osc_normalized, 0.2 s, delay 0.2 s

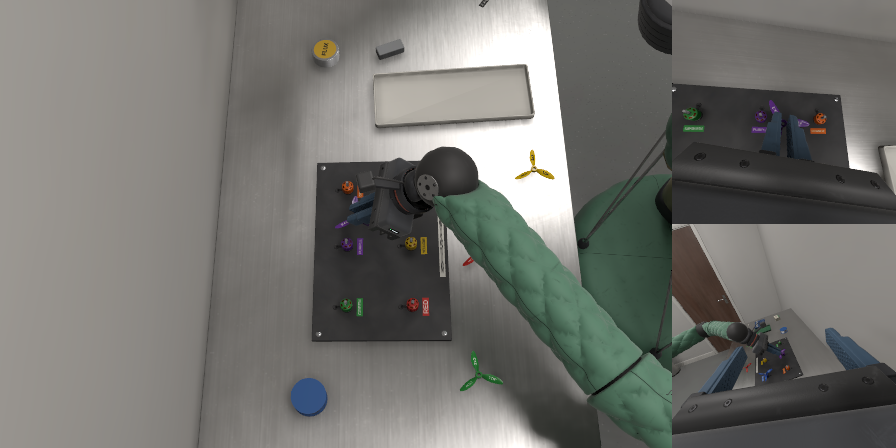R 460 -653 328, 81 57 -14, 57 -82 -4, 110. L 666 -400 66, 38 -52 -76, -82 -58 0, 10. Camera 989 9 1178, -23 -34 -91, -72 69 -8

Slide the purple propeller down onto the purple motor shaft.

[0.000, 0.000, 0.000, 0.000, 0.000, 0.000, -1.00, 0.106, 0.037, -0.017, 0.000, 0.000, 0.000, 0.88]
